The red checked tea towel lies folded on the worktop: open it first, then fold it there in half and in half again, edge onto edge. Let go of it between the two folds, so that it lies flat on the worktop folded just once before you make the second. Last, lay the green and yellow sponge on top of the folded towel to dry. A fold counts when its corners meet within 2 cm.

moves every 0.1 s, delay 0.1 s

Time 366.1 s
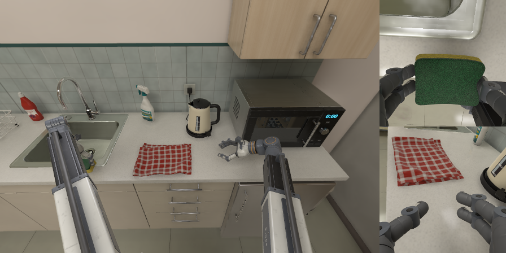C539 R541664400420549535528478594037t500472645i512526647m488527646e583631355 L367672384500600500600500501075t500551645i512459647m488458647e382612365

L546497510
L550497511
L550497511
L550497511
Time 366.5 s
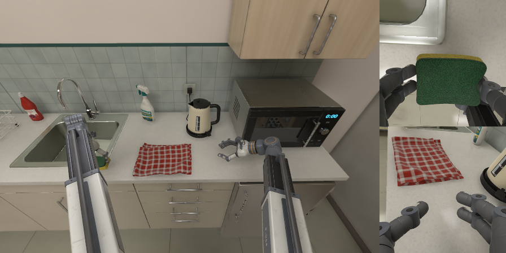C539 R541664400420549535528478594037t500472645i512526647m488527646e583631355 L385672389500600500600500501075t500551645i512459647m488458647e398611367

L550497511
L550497512
L550497512
L550497511
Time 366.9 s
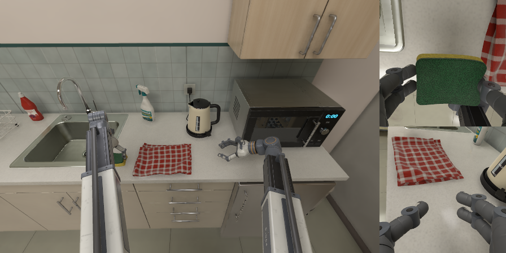C539 R541664400420549535528478594037t500472645i512526647m488527646e583631355 L406671394500600499600500501075t500551645i512459647m488458647e416611371

L549497511
L549497511
L549498511
L550498511
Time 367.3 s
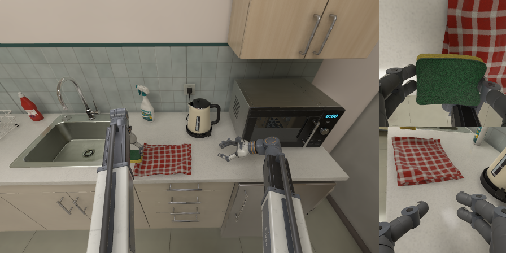C539 R541664400420549535528478594037t500472645i512526647m488527646e583631355 L427670400500600499600500501075t500551645i512459647m488458647e433610375

L550498512
L549499512
L548502511
L543510509
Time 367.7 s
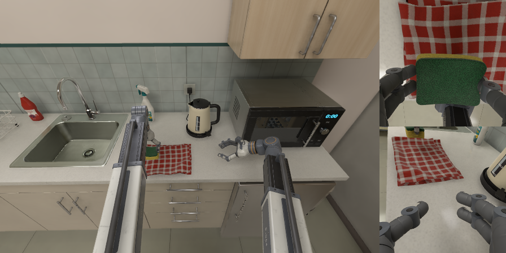C539 R541664400420549535528478594037t500472645i512526647m488527646e583631355 L448670405500600499600500501075t500551645i512459647m488458647e451610380

L534517507
L519523504
L506526501
L500522499
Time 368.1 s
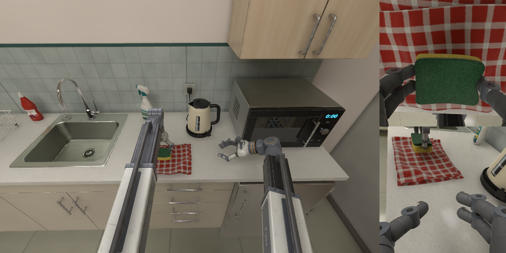C539 R541664400420549535528478594037t500472645i512526647m488527646e583631355 L462677408500600499600500501075t500551645i512459647m488458647e462616383

L500514499t500497501i500502500m500502500
L500506499t500502501i500496501m500496501
Lt500509501i500485501m500485501
Lt500513500i500479500m500479500
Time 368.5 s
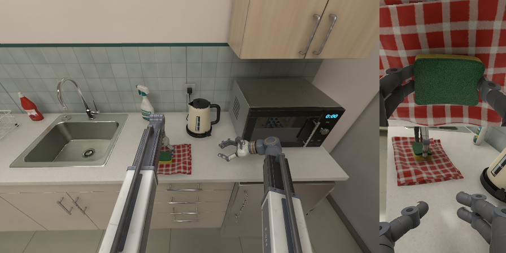C539 R541664400420549535528478594037t500472645i512526647m488527646e583631355 L462685408500600499600500501078t500552646i512457647m488457647e462622383

Lt500513499i500481498m500481498
Li500489498m500490498
Lt500504500i500496499m500496499
Lt500501500
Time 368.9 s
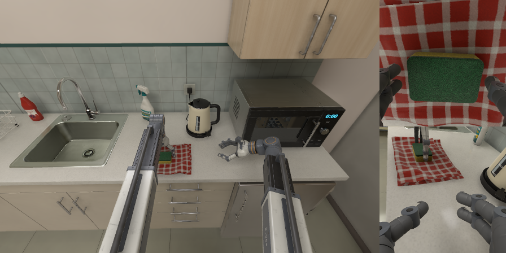C539 R541664400420549535528478594037t500472645i512526647m488527646e583631355 L462685409500600499600500501114t500567645i512436647m488436647e462622383

Lt500499500
hold
Lt500499500
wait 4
L499499498
hold
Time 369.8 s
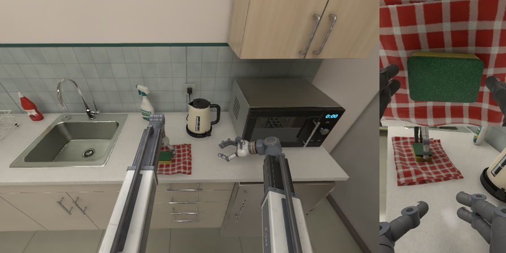C539 R541664400420549535528478594037t500472645i512526647m488527646e583631355 L462684408500600499600500501114t500566645i512435646m488435646e462622383

hold
hold
L500486499
L500472499
L498460499501500500500
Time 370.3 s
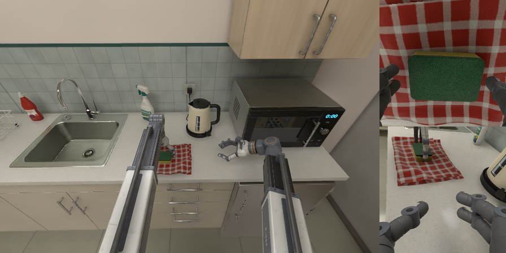C539 R541664400420549535528478594037t500472645i512526647m488527646e583631355 L462683408500600499600500501114t500566645i512435646m488435646e462621383

L494454498
L481457495502500499500
L467465493503500498500
L457474492503500498500
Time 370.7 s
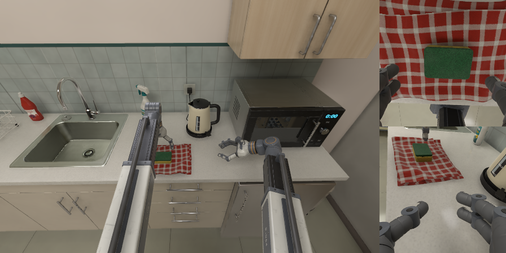C539 R541664400420549535528478594037t500472645i512526647m488527646e583631355 L459666408500600501600499501114t500566645i512435646m488435646e459606382

L453481492503500498500
L451485491504500498500
L451487491504500499500
L451487491504500499500
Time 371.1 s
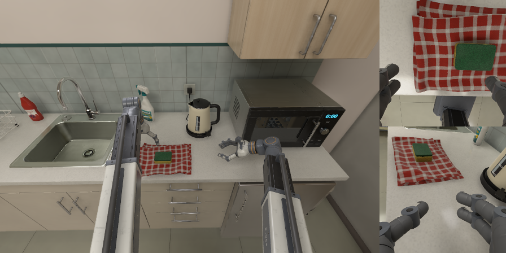C539 R541664400420549535528478594037t500472645i512526647m488527646e583631355 L440657405504600506600496501114t500566645i512435646m488435646e442600376

L451487491504500498500
L451488491504500498500
L452488491504500499500
L457489492504500499500
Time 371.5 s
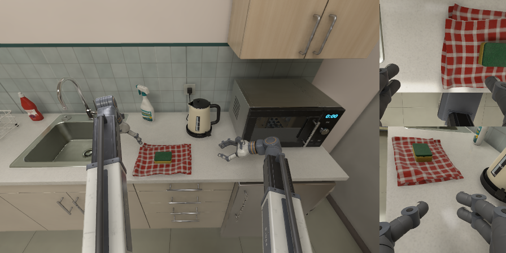C539 R541664400420549535528478594037t500472645i512526647m488527646e583631355 L419652402507599512600493501114t500566645i512435646m488435646e423596370

L464491493503500499500
L473493495502500499500
L481495496502499500500
L490496497
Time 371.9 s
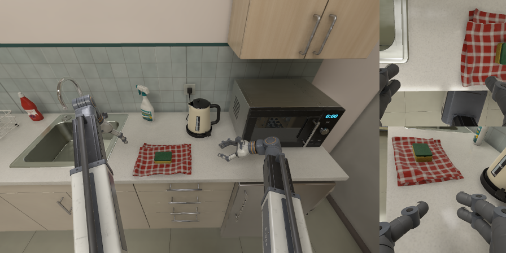C539 R541664400420549535528478594037t500472645i512526647m488527646e583631355 L404649399509598517600491500114t500566645i512435646m488435646e409593367

hold
hold
hold
hold
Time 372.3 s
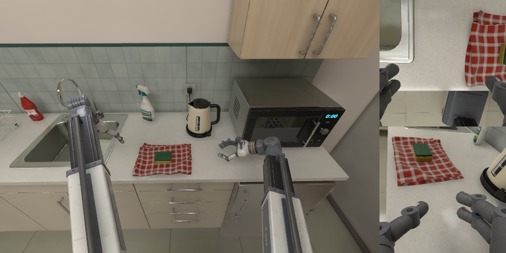C539 R541664400420549535528478594037t500472645i512526647m488527646e583631355 L401648399508598518600492501114t500566645i512435646m488435646e407593366

L501499499
hold
L501499499
hold
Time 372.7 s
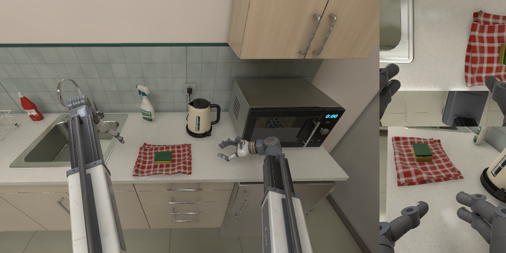C539 R541664400420549535528478594037t500472645i512526647m488527646e583631355 L401648399508598518600492501114t500566645i512435646m488435646e408593366

hold
hold
hold
hold
